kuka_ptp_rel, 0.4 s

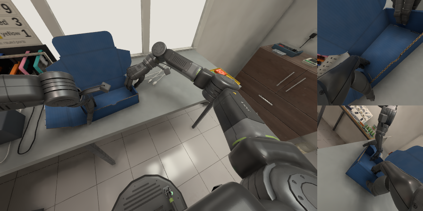R joints 90 34 -71 65 124 -74 -80, 607 -109 48, 8 29 -95, -21 94 27, 2, tips 17 43 121, 24 60 125, 10 60 125, -10 43 56, -22 42 51. L joints 126 28 -119 110 74 -64 86, 525 91 27, -17 4 -99, -99 -1 17, 95, tips -2 4 121, 21 -103 125, 4 -110 124, -11 -100 123, -28 -103 103. Torso joints 140. Base. Head -24 40. Camera 186 -35 445, 53 -31 -79, -40 -91 9

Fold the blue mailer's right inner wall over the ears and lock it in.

R: PTP_REL {A1 0.60, A2 -0.07, A3 -1.50, A4 1.57, A5 -2.77, A6 1.22, A7 1.74}
R: GRIP(0.0)
L: GRIP(80.4)
